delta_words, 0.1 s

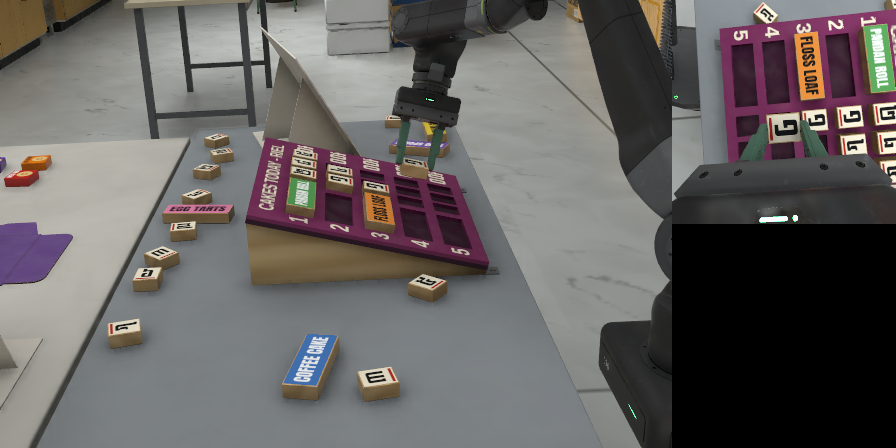R 115 495 1500, -25 89 -38, -96 -26 1, 45. Base. Camera 1424, -2 38 93, 100 5 0

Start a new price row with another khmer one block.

R right 1 down 25 near 1 tipaway 0 close 11 B500500500
